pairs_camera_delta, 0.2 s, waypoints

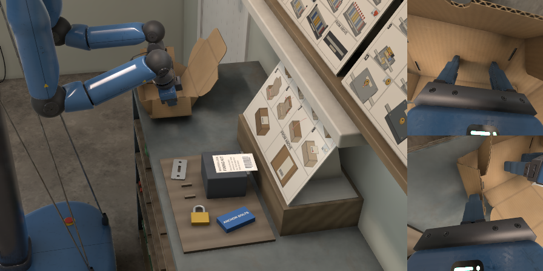R -100 -107 1907, 12 44 89, -16 -87 46, 0. L -141 -162 2109, 10 79 61, -20 -58 79, 66. Base. Camera 1124, 3 -81 -59

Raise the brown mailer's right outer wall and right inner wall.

R: position x=-10 y=-49 z=+51 rotation rx=+4.7 ry=+3.5 rz=-1.2 | L: position x=+0 y=+8 z=+6 rotation rx=+0.1 ry=-0.1 rz=+0.1 grip=+1 | base forward=+0 left=+0 turn_left=+0.0
